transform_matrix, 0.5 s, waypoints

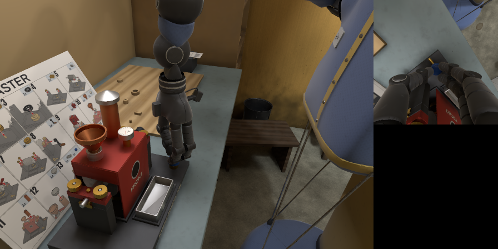R 535 162 866, -2 3 -100, -68 73 3, 9, tips 0 -16 177, 15 16 178, -15 15 179. Camera 420 673 1293, 13 -83 -55, -98 -18 3
matrix: -0.731 -0.682 -0.017 0.535 -0.682 0.730 0.028 0.162 -0.007 0.032 -0.999 0.866; gripper: 0.009; thumb: 0.000 -0.016 0.177; index: 0.015 0.016 0.178; middle: -0.015 0.015 0.179

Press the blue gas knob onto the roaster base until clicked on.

matrix: -0.731 -0.683 -0.014 0.536 -0.683 0.730 0.025 0.160 -0.007 0.027 -1.000 0.856; index: 0.015 0.014 0.178; middle: -0.015 0.014 0.177
